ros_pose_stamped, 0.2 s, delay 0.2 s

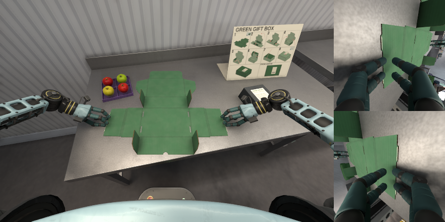R 456 -293 24, -1 72 -69, 0 -69 -72, 10, tips 19 -13 131, 19 13 131, -19 17 131, -19 -13 131. L 455 307 24, 0 -73 -69, 0 -69 73, 10, tips 19 13 131, 19 -13 131, -19 -16 131, -19 13 131. Base. Head 0 54. Camera 125 0 561, 59 0 -81, 0 -100 0
right_pose: {position: {x: 0.4563, y: -0.2934, z: 0.0242}, orientation: {x: -0.919, y: -0.002, z: 0.003, w: 0.394}}
right_gripper: {position: 0.0101}
right_thumb: {thumb_x: 0.0186, thumb_y: -0.0132, thumb_z: 0.1313}
right_index: {index_x: 0.0186, index_y: 0.0131, index_z: 0.1310}
right_middle: {middle_x: -0.0186, middle_y: 0.0168, middle_z: 0.1312}
right_ring: {ring_x: -0.0186, ring_y: -0.0131, ring_z: 0.1309}
left_pose: {position: {x: 0.4546, y: 0.3071, z: 0.0238}, orientation: {x: 0.919, y: 0.001, z: -0.001, w: 0.395}}
left_gripper: {position: 0.0100}
left_thumb: {thumb_x: 0.0186, thumb_y: 0.0129, thumb_z: 0.1312}
left_index: {index_x: 0.0186, index_y: -0.0133, index_z: 0.1314}
left_middle: {middle_x: -0.0186, middle_y: -0.0164, middle_z: 0.1312}
left_ring: {ring_x: -0.0186, ring_y: 0.0130, ring_z: 0.1309}
base: {forward: 0.0000, left: 0.0000, turn_left: 0.000}
head: {pan: 0.002, tilt: 0.943}

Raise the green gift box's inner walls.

right_pose: {position: {x: 0.4564, y: -0.2766, z: 0.0614}, orientation: {x: -0.917, y: -0.001, z: 0.001, w: 0.398}}
right_gripper: {position: 0.0104}
right_thumb: {thumb_x: 0.0186, thumb_y: -0.0134, thumb_z: 0.1314}
right_index: {index_x: 0.0186, index_y: 0.0127, index_z: 0.1311}
right_middle: {middle_x: -0.0186, middle_y: 0.0118, middle_z: 0.1309}
right_ring: {ring_x: -0.0186, ring_y: -0.0133, ring_z: 0.1310}
left_pose: {position: {x: 0.4548, y: 0.2899, z: 0.0614}, orientation: {x: 0.917, y: 0.003, z: 0.001, w: 0.399}}
left_gripper: {position: 0.0098}
left_thumb: {thumb_x: 0.0186, thumb_y: 0.0134, thumb_z: 0.1305}
left_index: {index_x: 0.0186, index_y: -0.0128, index_z: 0.1307}
left_middle: {middle_x: -0.0186, middle_y: -0.0115, middle_z: 0.1315}
left_ring: {ring_x: -0.0186, ring_y: 0.0137, ring_z: 0.1305}
base: {forward: 0.0000, left: -0.0001, turn_left: 0.000}
